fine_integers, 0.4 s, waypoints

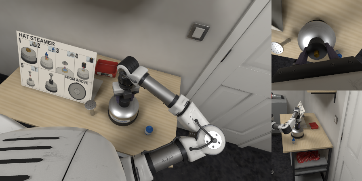R 576 97 937, 0 0 -100, 65 -76 0, 56. Base. Camera 223 -55 1548, 57 17 -81, 44 -89 12
57619,9672,93660,29484,10794,49,5637,0,0,0

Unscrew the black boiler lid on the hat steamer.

57676,9601,93408,29522,10687,45,6937,-2,4,1
